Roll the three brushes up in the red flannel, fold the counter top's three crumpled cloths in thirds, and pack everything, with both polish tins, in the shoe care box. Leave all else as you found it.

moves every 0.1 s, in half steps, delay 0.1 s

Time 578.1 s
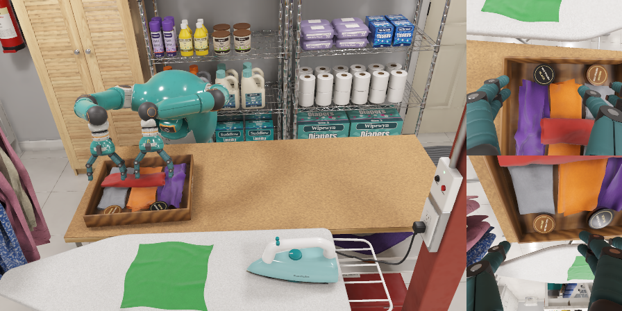C536 R364734554500596472600500500109t500436646i512563647m488562647e328702632 L407734554500591459400500500110t500564645i512437647m488437647e466697622

R499460555508500498500 L499462533494500501500
R500464559506500499500 L500464537494500501500
R499466566506500501500 L500468541494500499500
R500468569506500501500 L498470541494500499500e518472517
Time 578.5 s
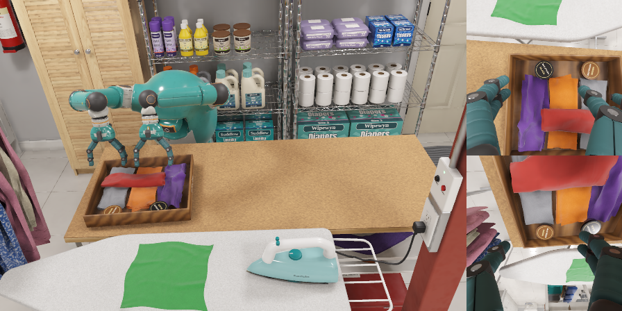C536 R364725569500597477600500500110t500436646i512563647m488562647e322698636 L407725563500589454400500500110t500564645i512437647m488437647e471692624

R499472574506500501500 L499472543496500501500
R500474580508500500500e463482528 L500474547496500501500
R499478584508500500500e463480530 L500480549494500499500
R500482588508500500500e463484530 L500484551494500499500
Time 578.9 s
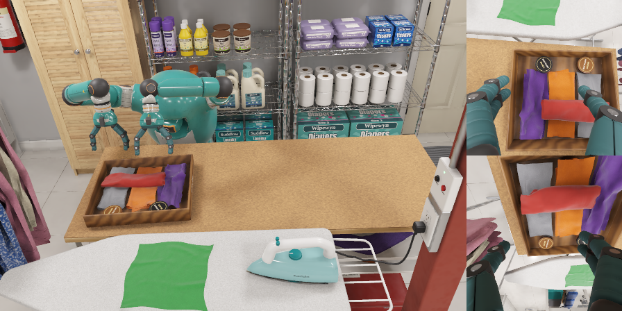C536 R364720585500598481600500500110t500436646i512563647m488562647e313693642 L407720572500587450400500500110t500564645i512437647m488437647e475687628

R499486592508500498500e461490531 L499488553496500499500
R500490596508500498500e461492531 L497490556496500501500
R499494576 L499496543496500501500
R500498537 L500498520
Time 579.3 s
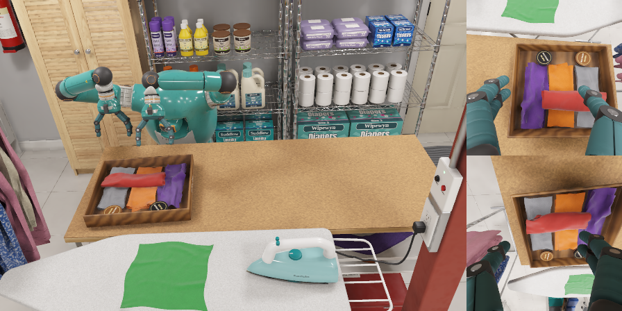C536 R364718605500599485600500500110t500436646i512563647m488562647e305692649 L407718584499584447400500501110t500564645i512437647m488437647e479684631

hold
hold
hold
hold
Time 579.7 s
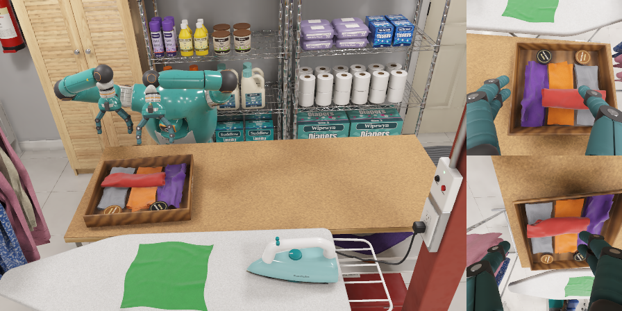C536 R364718605500599486600500500110t500436646i512563647m488562647e305692649 L407718583500585447400500500110t500564645i512437647m488437647e479684631

hold
L500500500
hold
hold
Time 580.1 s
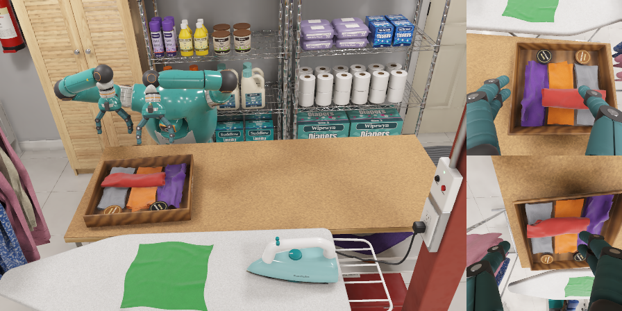C536 R364718605500599486600500500110t500436646i512563647m488562647e305692649 L407718583500585447400500500110t500564645i512437647m488437647e479684631

hold
hold
hold
hold
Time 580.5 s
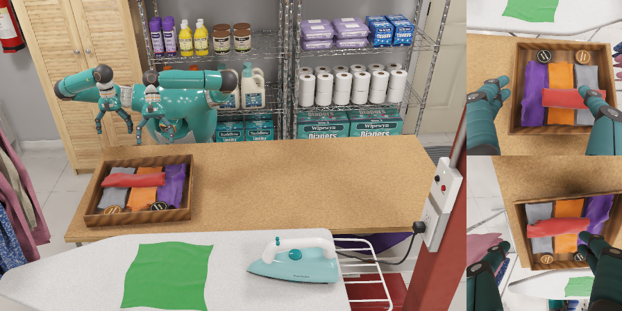C536 R364718605500599486600500500110t500436646i512563647m488562647e305692649 L407718583500585447400500500110t500564645i512437647m488437647e479684631

done
